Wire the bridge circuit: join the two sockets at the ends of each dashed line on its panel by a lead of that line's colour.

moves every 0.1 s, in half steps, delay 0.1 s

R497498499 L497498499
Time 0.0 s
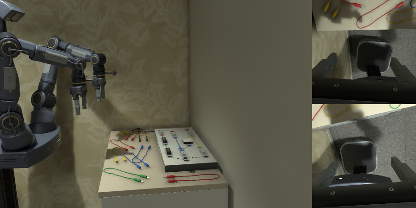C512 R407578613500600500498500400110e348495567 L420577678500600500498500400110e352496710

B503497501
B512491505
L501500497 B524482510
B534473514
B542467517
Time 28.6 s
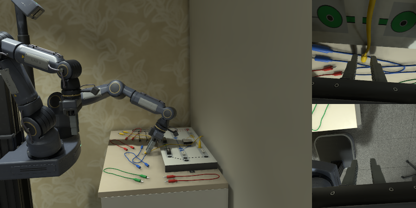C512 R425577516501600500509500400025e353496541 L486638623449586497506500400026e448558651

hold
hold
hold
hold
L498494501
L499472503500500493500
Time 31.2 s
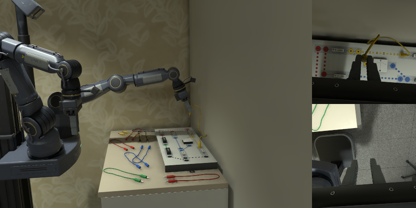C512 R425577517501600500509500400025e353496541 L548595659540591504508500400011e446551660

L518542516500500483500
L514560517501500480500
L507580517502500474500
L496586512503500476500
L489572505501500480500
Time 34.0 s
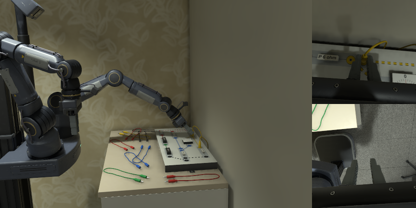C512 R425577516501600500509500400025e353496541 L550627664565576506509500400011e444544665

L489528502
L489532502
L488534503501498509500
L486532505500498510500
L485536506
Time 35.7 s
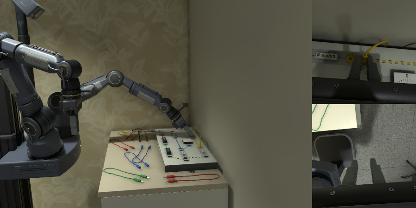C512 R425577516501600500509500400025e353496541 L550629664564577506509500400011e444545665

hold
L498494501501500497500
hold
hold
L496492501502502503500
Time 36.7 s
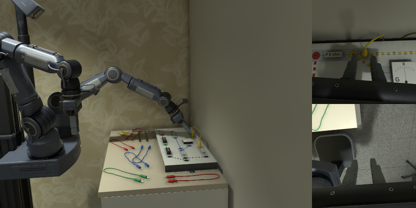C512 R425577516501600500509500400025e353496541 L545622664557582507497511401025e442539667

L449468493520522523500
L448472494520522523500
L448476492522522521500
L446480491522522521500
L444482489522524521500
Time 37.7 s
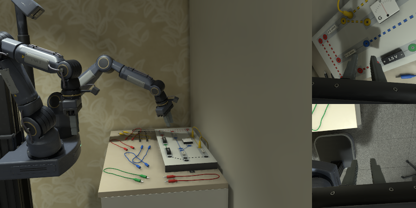C512 R425577516501600500509500400025e353496541 L517611658527593525448536423025e432524662

L443500488520522523500
L445502487522522521500
L443506488522522521500
L443508488522522521500
L446510488522522521500
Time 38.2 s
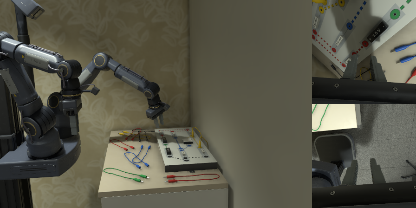C512 R425577516501600500509500400025e353496541 L502612655515591538426536443025e429520657

L448514487522522521500
L451516488520522523500
L451518488520524523500
L453520488522524521500
L456524489522522521500
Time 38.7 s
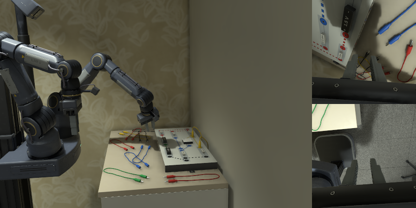C512 R425577516501600500509500400025e353496541 L489616651507584554410528468025e429520649

L460526488522522521500
L464530490520522523500
L467534491520522523500
L473536492522522521500
L481536494521522520500
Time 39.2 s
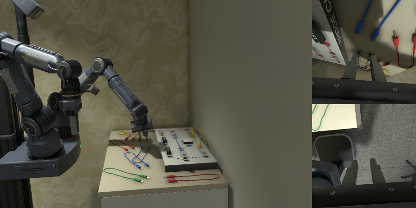C512 R425577516501600500509500400025e353496541 L480624648504573568401513492025e431525640

L489532495516518516500
L493524500512514514500
L497516502508510509500
L498510501
L498504501501502502500
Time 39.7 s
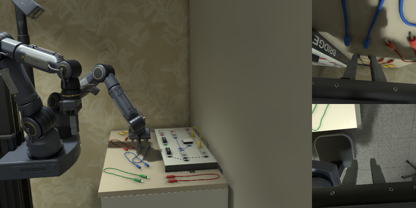C512 R425577516501600500509500400025e353496541 L478631647505565576400500506025e433533633

L498500501
hold
hold
L495512503
L493524505
L495530503
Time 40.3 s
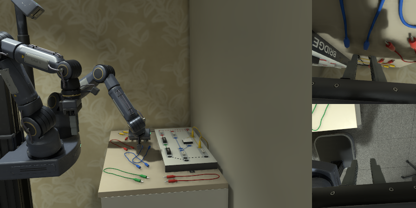C512 R425577516501600500509500400025e353496541 L478632647505565576400500507025e434535632

L497528502
L497522502501498497500
L498514501
hold
L498500501
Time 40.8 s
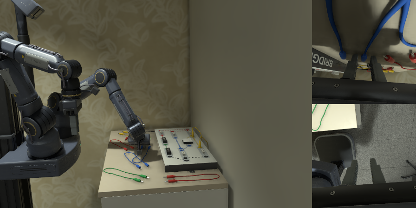C512 R425577516501600500509500400025e353496541 L477639648505564577400501506025e436539630

hold
hold
L498500501498500501475
hold
hold
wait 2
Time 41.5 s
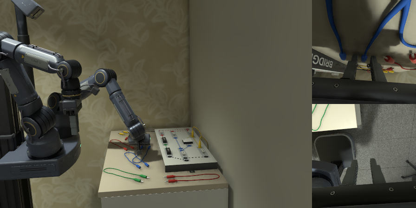C512 R425577516501600500509500400025e353496541 L477639648504564576400500506020e436539631

hold
hold
hold
L498488501494498499500
L500466500487494499500
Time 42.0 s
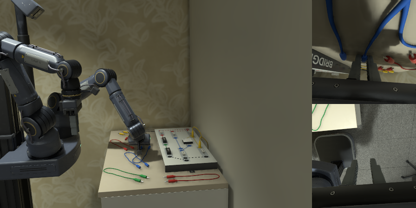C512 R425577516501600500509500400025e353496541 L477639647504565576400500506011e436539631

L499442496478490500500
L499422488471484500500
L499412481467482501500
L499414474466482499500
L499416467466482496500
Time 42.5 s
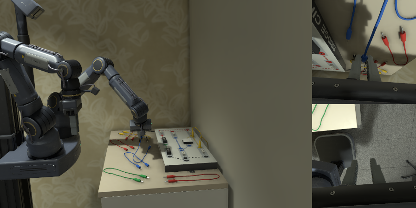C512 R425577516501600500509500400025e353496541 L478621644497581559400500494011e431525643

L497418461466480496500
L496420459468482495500
L496422455467482494500
L495424453467482494500
L493424451466482492500
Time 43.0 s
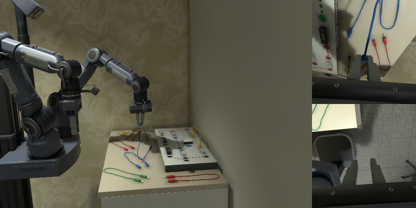C512 R425577516501600500509500400025e353496541 L477600633493595531403501477011e423514654

L492428450467482491500
L491428448468482488500
L491428448468480488500
L489428449468482488500
L491428448468482485500
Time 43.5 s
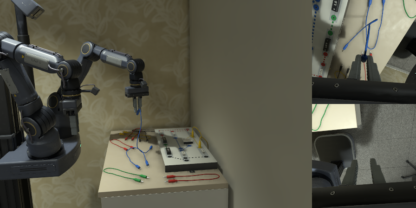C512 R425577516501600500509500400025e353496541 L476581619500600501408500460011e414506662

L489430449470482484500
L489430452470482484500
L487430456470482484500
L487428460470482481500
L489426462472482480500
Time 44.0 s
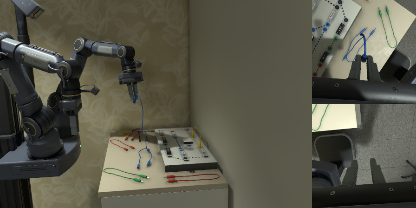C512 R425577516501600500509500400025e354496541 L474563606517595475416500445011e403500667

L490436471474484484500
L492450481480488485500
L492458488484490487500
L492462491488492489500
L493464493489492491500
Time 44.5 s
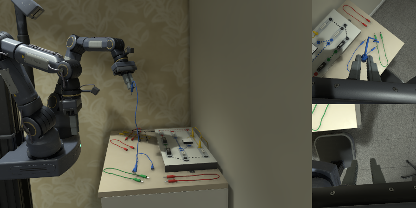C512 R425577516501600500509500400025e354496541 L472549599534586461424500435011e392496672

L495472496490492492500
L496474498490494492500
L496474501492494491500
L496476501493494493500
L496478501493496493500
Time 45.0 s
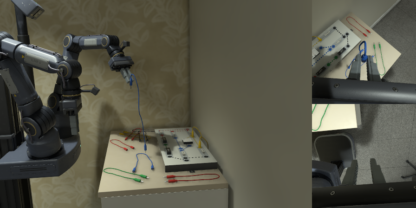C512 R425577516501600500509500400025e354496541 L471541598543579456428500430011e387495675

L497484502494498495500
L497492502498498497500
hold
hold
L498498501
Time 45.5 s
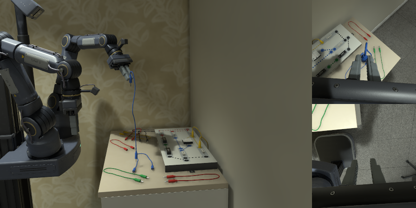C512 R425577516501600500509500400025e354496541 L471539598546576455430500429011e384495676

hold
hold
hold
hold
hold
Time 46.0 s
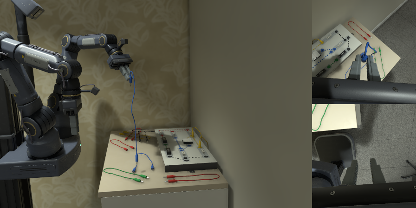C512 R425577516501600500509500400025e354496541 L471539598546576455430500429011e384495676

hold
hold
hold
hold
hold
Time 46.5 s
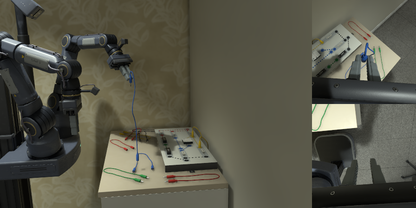C512 R425577516501600500509500400025e354496541 L471539598546577455430500429011e384495676

hold
hold
hold
hold
hold
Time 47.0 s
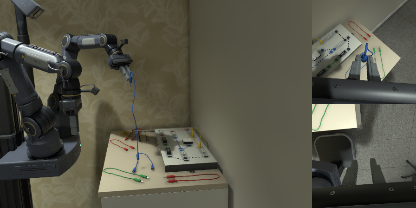C512 R425577516501600500509500400025e354496541 L471539598546577455430500429011e384495676

hold
hold
hold
hold
hold
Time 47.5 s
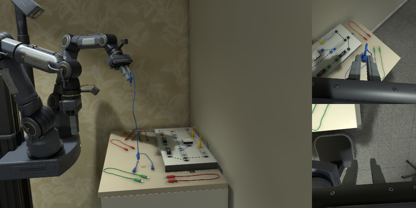C512 R425577516501600500509500400025e354496541 L471539598546577455430500429011e384495676

hold
hold
hold
hold
hold
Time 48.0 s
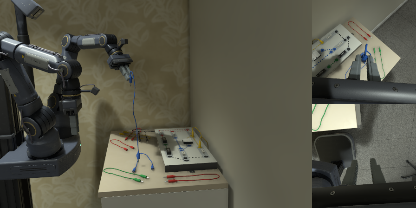C512 R425577516501600500509500400025e354496541 L471539598546577455430500429011e384495676

hold
hold
hold
hold
hold
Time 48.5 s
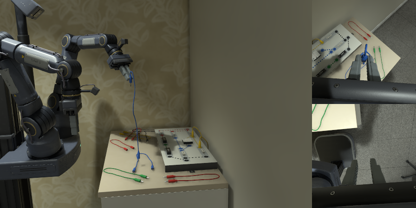C512 R425577516501600500509500400025e354496541 L471539598546577455430500429011e384495676

hold
hold
hold
hold
hold
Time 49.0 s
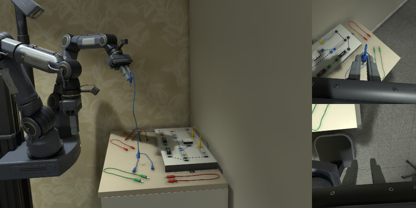C512 R425577516501600500509500400025e354496541 L471539598546577455430500429011e384495676

hold
hold
hold
hold
hold
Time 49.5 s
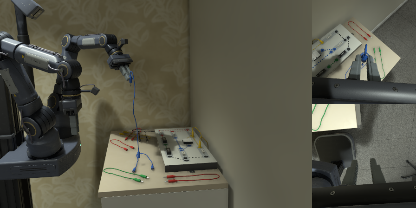C512 R425577516501600500509500400025e354496541 L471539598546577455430500429011e384495676

hold
hold
hold
hold
hold
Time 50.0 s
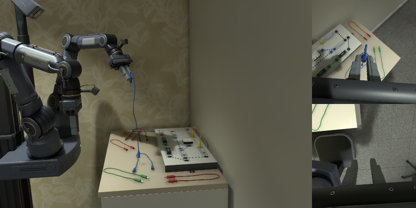C512 R425577516501600500509500400025e354496541 L471539598546577455430500429011e384495676

hold
hold
hold
hold
hold
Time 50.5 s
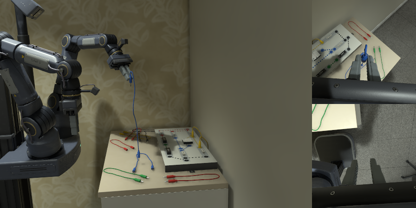C512 R425577516501600500509500400025e354496541 L471539598546577455430500429011e384495676

hold
L480496509
L457494515500498500500
L426494526
L404496534500498500500
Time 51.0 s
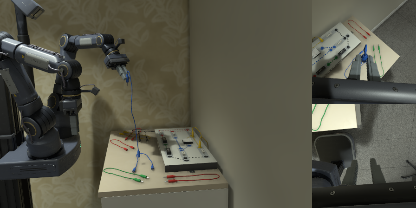C512 R425577516501600500509500400025e354496541 L465538600546576455430500428011e381494678

L395500538500496500500
L401504536501496502500
L434512531
L475520524501498502500
L527530515
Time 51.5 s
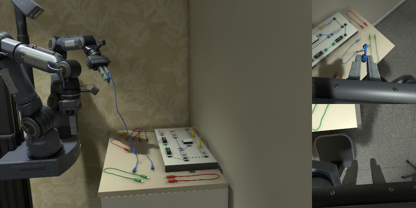C512 R425577517501600500509500400025e354496541 L443540609547577457432501427011e361496690

L568534507500498500500
L592538500500496500500
L599538496
L600542495499496498500
L601546496499496498500
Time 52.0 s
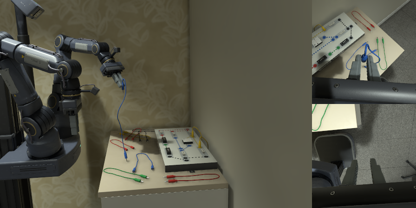C512 R425577516501600500509500400025e354496541 L463550610548577458434500425011e372495684

L597548497500496500500
L594550496500496500500
L591556496499496498500
L590560497499496498500
L588562498499496498500
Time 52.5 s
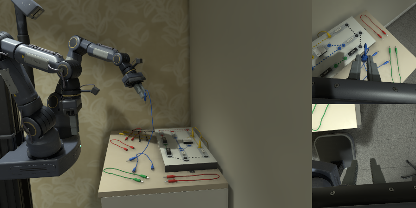C512 R425577516501600500509500400025e354496541 L489564608549577459436500423011e394497675

L587566499499496498500
L580568501500496500500
L576570501500496500500
L574574503501496497500
L573580504501496497500
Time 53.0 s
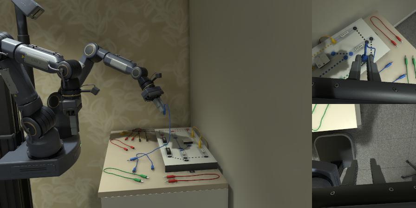C512 R425577516501600500509500400025e353496541 L511583608550577461439500421011e416508668

L567584505499496498500
L558588507500496500500
L551592507500496500500
L539596505500496500500
L524588503499496498500
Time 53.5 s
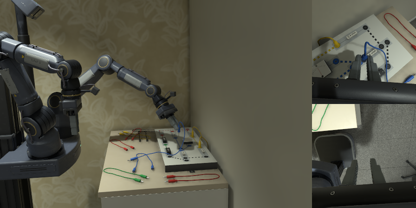C512 R425577516501600500509500400025e353496541 L528607609551577463442500419011e433525663

L508574502
L499550503
L497532502
L498514501
hold
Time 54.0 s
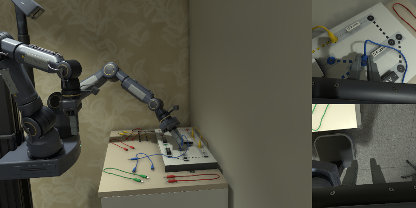C512 R425577516501600500509500400025e353496541 L530622610552577463443500418011e440535662

L498496501
hold
hold
L496500501
L494502499
L496506501
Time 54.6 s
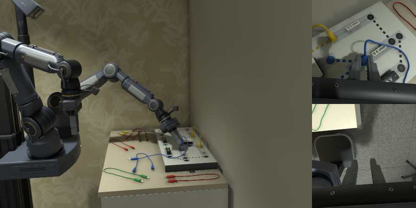C512 R425577516501600500509500400025e353496541 L530623610552577463443500418011e440536662

L498508501
L498510501
L498510501
L497510502
L497510502
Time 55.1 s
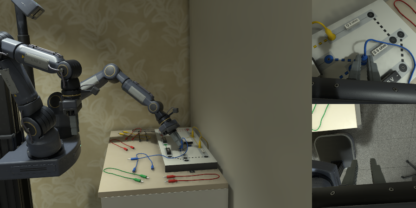C512 R425577516501600500509500400025e353496541 L530625610553577463443500418011e441537662

L496512501501500502500
L494516502502500503500
L492518503502500506500
L491518504
L492520503
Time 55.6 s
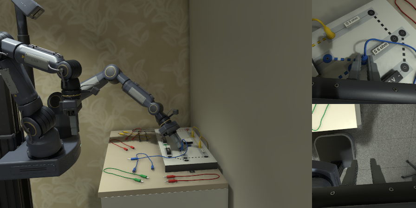C512 R425577516501600500509500400025e353496541 L530627610552577463443500418011e441538662

L493524505
L493528505
L491532504503500508500
L489534505
L487532506504502509500
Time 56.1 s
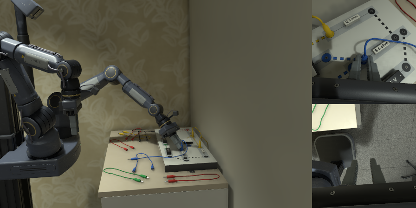C512 R425577516501600500509500400025e354496541 L530629610552577463443499418011e442539662

L498498501500500500500
hold
hold
hold
hold
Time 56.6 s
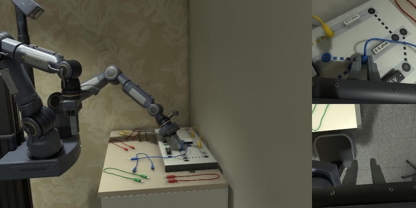C512 R425577516501600500509500400025e353496541 L530629610552577463443499418011e442539662

hold
L498496501
L498494501
hold
hold
L498494501500500500514
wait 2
L498494501499500498500
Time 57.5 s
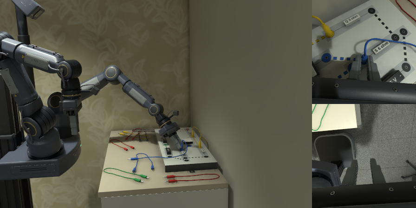C512 R425577516501600500509500400025e353496541 L530629610552577463443499418011e442539662

hold
R498500501
L492490506501498502500
L482468512503494505500
R501500509501500504500 L467444523506490508500
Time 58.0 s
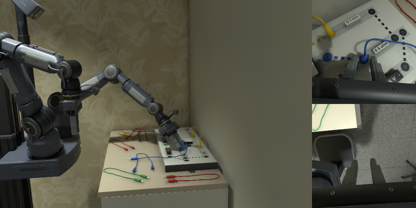C512 R425577516501600500509500400025e353496541 L529626610552577464444499417025e441538662

R508504526499502513500 L452430535508486512500
R521512549498504518500 L441426545509484513500
R533518570499504523500 L433432548508484516500
R541524586498504526500 L427440552508484516500
R543526592499504523500 L423446557507484514500
